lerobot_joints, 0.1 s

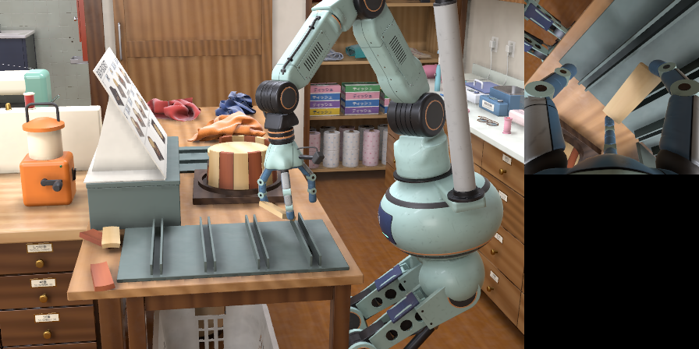R joints -39 20 104 -3 53 15, 328 301 81, -11 1 -99, 90 43 -9, 117, tips 0 -64 149, 60 30 147, -61 30 148. Torso joints 180. Base. Camera 448 1831 633, -4 -95 -30, -100 4 0
{"j1.pos": -39.0, "j2.pos": 19.8, "j3.pos": 103.6, "j4.pos": -2.7, "j5.pos": 52.6, "j6.pos": 14.9, "grip.pos": 82, "thumb_x.pos": 0.0, "thumb_y.pos": -63.6, "thumb_z.pos": 148.9, "index_x.pos": 60.4, "index_y.pos": 30.3, "index_z.pos": 147.4, "middle_x.pos": -60.9, "middle_y.pos": 30.1, "middle_z.pos": 147.5, "t1.pos": 180.0, "forward.pos": 0.0, "left.pos": 0.0, "turn_left.pos": 0.0}

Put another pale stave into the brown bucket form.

{"j1.pos": -35.9, "j2.pos": 21.9, "j3.pos": 98.4, "j4.pos": -1.0, "j5.pos": 57.2, "j6.pos": -6.0, "grip.pos": 72, "thumb_x.pos": 0.0, "thumb_y.pos": -63.6, "thumb_z.pos": 148.9, "index_x.pos": 46.7, "index_y.pos": 27.4, "index_z.pos": 149.2, "middle_x.pos": -46.8, "middle_y.pos": 26.9, "middle_z.pos": 149.2, "t1.pos": 180.0, "forward.pos": 0.0, "left.pos": 0.0, "turn_left.pos": 0.0}
